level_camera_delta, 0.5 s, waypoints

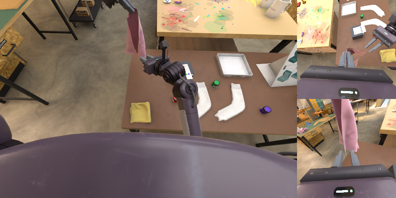R -16 436 440, -52 40 75, 84 13 52, 24. L -70 270 540, 59 79 18, -9 29 -95, 2. Base. Camera 658, 0 89 45, 100 0 0

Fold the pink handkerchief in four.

R482516522 L500500500500500500498
